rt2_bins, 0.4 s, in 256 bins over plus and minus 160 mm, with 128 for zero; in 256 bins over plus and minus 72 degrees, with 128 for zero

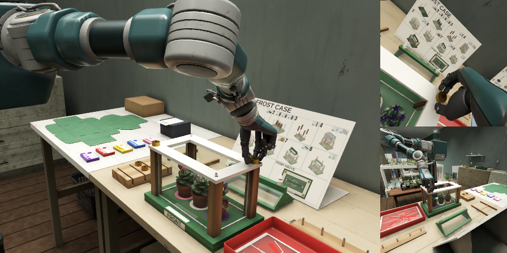R 531 -313 212, 0 -1 -100, 100 4 0, 27, tips 15 26 125, 24 68 125, 7 68 125, -10 40 66, -21 39 60. Base. Camera -139 -849 565, 61 73 -30, 77 -64 1

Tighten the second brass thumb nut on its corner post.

0 128 128 128 128 128 135 212 128 130 128 128 123 128 127 128 128 128 128 128 128 128 128 128 128 128
